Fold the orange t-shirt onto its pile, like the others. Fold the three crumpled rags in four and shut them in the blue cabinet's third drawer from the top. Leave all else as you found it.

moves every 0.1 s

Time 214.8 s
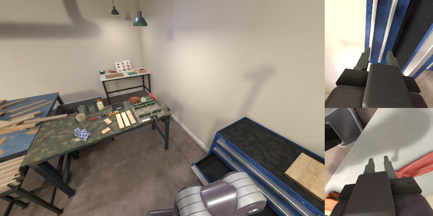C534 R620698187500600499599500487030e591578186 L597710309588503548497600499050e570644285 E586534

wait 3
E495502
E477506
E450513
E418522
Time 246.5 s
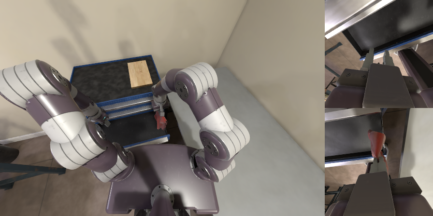C557 R497662342501600500595499531004e523552303 L411663321500600500594500466030e432544293 E500557

R486531499501506501500
R492532499
R496534499
R499535499500500501500
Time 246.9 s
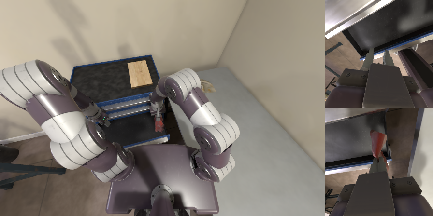C557 R493676342501600500596499527004e516562308 L411663321500600500594500466030e432544293 E500557

R500535498
R500529498
R501521499
R501511499
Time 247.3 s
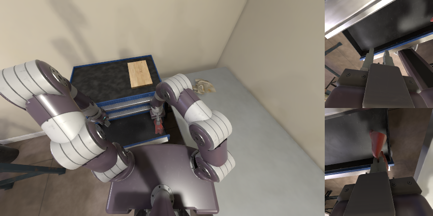C557 R493688342500600500596500527004e513570313 L411663321500600500594500466030e432544293 E500557

hold
hold
hold
hold
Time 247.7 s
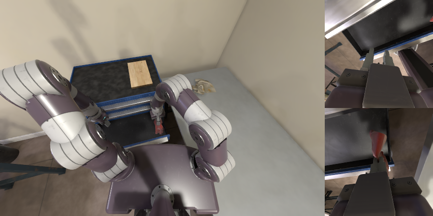C557 R493688342500600500596500527004e513571313 L411663321500600500594500466030e432544293 E500557

hold
R502499499
hold
hold
hold
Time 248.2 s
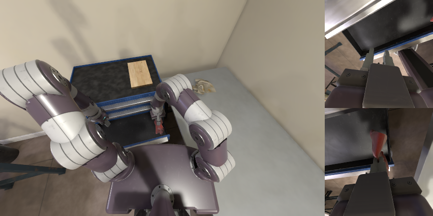C557 R493688342500600500596500527004e513571313 L411663321500600500594500466030e432544293 E500557

hold
hold
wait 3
R501504499
R500510499
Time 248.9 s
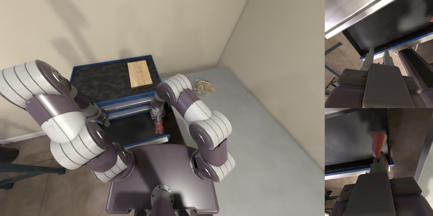C557 R493689342500600500596500527004e512571314 L411663321500600500594500466030e432544293 E500557

R498516499
R496520498
R494521497
R492521496
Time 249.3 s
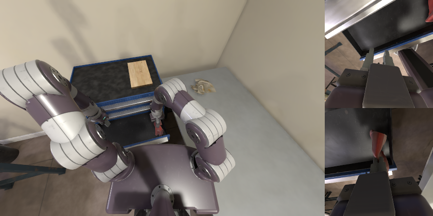C557 R492696342501600499596500527004e509578316 L411663321500600500594500466030e432544293 E500557

R487519495
R483518494
R481517494
R482516494501500500500
